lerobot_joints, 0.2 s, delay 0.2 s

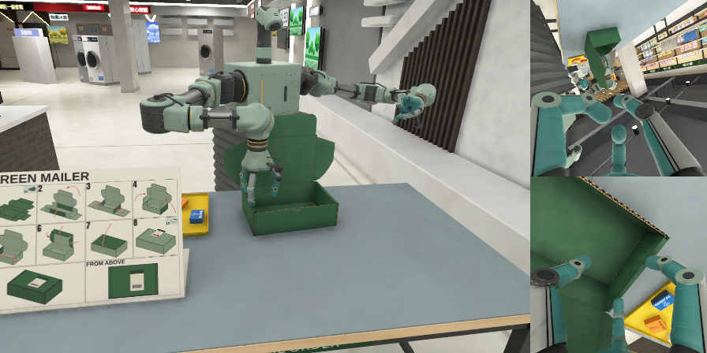R joints 81 64 -85 122 -130 108 -43, 401 -310 97, 0 0 -100, -40 -92 0, 87, tips 0 -52 146, 44 26 146, -44 26 146. L joints 44 72 -35 86 -58 93 -6, 460 329 274, 14 -96 -23, 97 18 -16, 9, tips 0 0 147, 16 -10 108, -17 -9 108. Torso joints 325. Base. Camera 1152 -873 553, -72 57 -39, 61 79 2
{"right_j1.pos": 80.8, "right_j2.pos": 63.8, "right_j3.pos": -85.3, "right_j4.pos": 122.3, "right_j5.pos": -130.2, "right_j6.pos": 108.1, "right_j7.pos": -42.8, "right_grip.pos": 61, "right_thumb_x.pos": 0.0, "right_thumb_y.pos": -52.2, "right_thumb_z.pos": 146.4, "right_index_x.pos": 44.5, "right_index_y.pos": 25.6, "right_index_z.pos": 146.3, "right_middle_x.pos": -44.3, "right_middle_y.pos": 25.5, "right_middle_z.pos": 146.4, "left_j1.pos": 44.2, "left_j2.pos": 72.1, "left_j3.pos": -35.4, "left_j4.pos": 86.3, "left_j5.pos": -57.5, "left_j6.pos": 93.3, "left_j7.pos": -6.0, "left_grip.pos": 7, "left_thumb_x.pos": 0.0, "left_thumb_y.pos": 0.1, "left_thumb_z.pos": 147.1, "left_index_x.pos": 16.4, "left_index_y.pos": -9.5, "left_index_z.pos": 108.3, "left_middle_x.pos": -16.6, "left_middle_y.pos": -9.2, "left_middle_z.pos": 107.9, "t1.pos": 325.2, "forward.pos": 0.0, "left.pos": 0.0, "turn_left.pos": 0.0}

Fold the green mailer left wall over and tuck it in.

{"right_j1.pos": 78.4, "right_j2.pos": 63.7, "right_j3.pos": -85.7, "right_j4.pos": 121.2, "right_j5.pos": -131.0, "right_j6.pos": 105.5, "right_j7.pos": -42.3, "right_grip.pos": 62, "right_thumb_x.pos": 0.0, "right_thumb_y.pos": -52.4, "right_thumb_z.pos": 146.4, "right_index_x.pos": 44.3, "right_index_y.pos": 26.0, "right_index_z.pos": 146.2, "right_middle_x.pos": -44.6, "right_middle_y.pos": 25.8, "right_middle_z.pos": 146.4, "left_j1.pos": 44.7, "left_j2.pos": 71.7, "left_j3.pos": -35.6, "left_j4.pos": 86.0, "left_j5.pos": -58.0, "left_j6.pos": 93.4, "left_j7.pos": -5.7, "left_grip.pos": 7, "left_thumb_x.pos": 0.0, "left_thumb_y.pos": 0.1, "left_thumb_z.pos": 147.1, "left_index_x.pos": 16.4, "left_index_y.pos": -9.5, "left_index_z.pos": 107.8, "left_middle_x.pos": -16.1, "left_middle_y.pos": -9.6, "left_middle_z.pos": 108.3, "t1.pos": 325.0, "forward.pos": 0.0, "left.pos": -0.1, "turn_left.pos": 0.0}
